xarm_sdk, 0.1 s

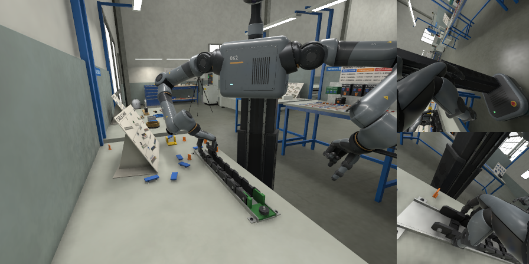R 170 -177 43, -7 5 -100, -61 79 8, 35, tips 17 10 124, 26 77 124, 6 45 63, -14 43 56. L 237 328 93, -3 -42 -91, 98 15 -10, 54, tips 17 1 123, 28 -94 125, 6 -44 75, -13 -40 66. Base. Camera 992 230 410, -84 -47 -27, -48 87 -3
right.set_servo_cartesian([170.2, -177.4, 43.3, 175.2, -1.2, -142.1])
right.set_gripper_position(308)
right.move_thumb(16.9, 9.6, 123.7)
right.move_index(26.3, 77.0, 124.4)
right.move_middle(5.6, 44.8, 63.3)
right.move_ring(-13.5, 42.6, 56.3)
left.set_servo_cartesian([237.0, 328.5, 92.9, -173.5, 24.4, 101.6])
left.set_gripper_position(476)
left.move_thumb(16.6, 1.5, 123.3)
left.move_index(27.9, -93.8, 124.9)
left.move_middle(5.6, -43.8, 74.8)
left.move_ring(-13.1, -40.0, 66.4)
base.move(0.0, 0.0, 0.0)

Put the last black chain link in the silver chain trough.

right.set_servo_cartesian([169.8, -176.7, 43.2, 175.7, -1.4, -141.8])
right.set_gripper_position(176)
right.move_thumb(20.9, 37.7, 119.6)
right.move_index(24.3, 51.5, 117.7)
right.move_ring(-13.4, 42.6, 56.2)
left.set_servo_cartesian([236.9, 329.0, 92.6, -173.5, 24.4, 101.6])
left.set_gripper_position(481)
left.move_thumb(16.5, 1.4, 123.3)
left.move_index(27.2, -93.5, 124.7)
left.move_middle(5.6, -43.5, 75.2)
left.move_ring(-13.1, -40.0, 66.6)
